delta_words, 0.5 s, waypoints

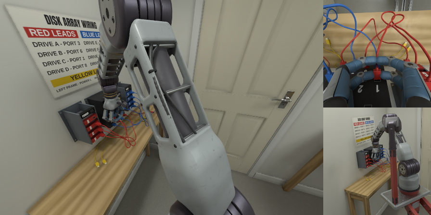R -266 401 535, -5 100 1, -34 0 -94, 0, tips 19 -7 130, 18 6 129, -18 14 130, -18 -14 130. Base. Camera 1414, 0 51 86, 100 0 0

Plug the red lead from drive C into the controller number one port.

R left 10 up 1 away 4 tipaway 0t500517487i500476481m500474481r500526481 B500500500
